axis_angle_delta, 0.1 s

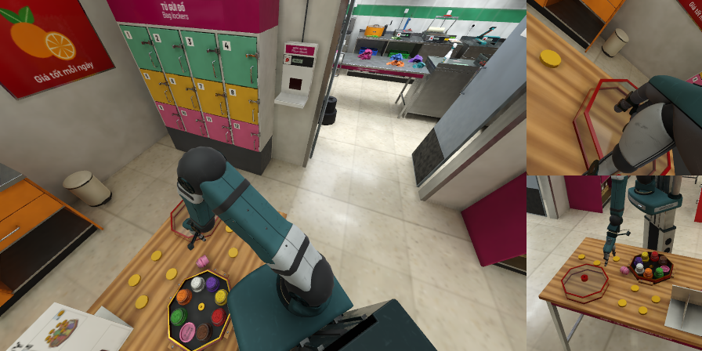R 471 282 146, 1 0 -100, 84 54 1, 61, tips 15 -6 125, 17 99 126, 6 42 78. Base. Head -25 48. Camera 12 140 949, 61 -28 -74, -42 -91 0

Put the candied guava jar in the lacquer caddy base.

gripper: 7.0; thumb: 0.0 -0.7 -0.2; index: -0.2 0.6 -0.2; middle: 0.0 0.2 -0.3
base: 0.0 0.0 0.0
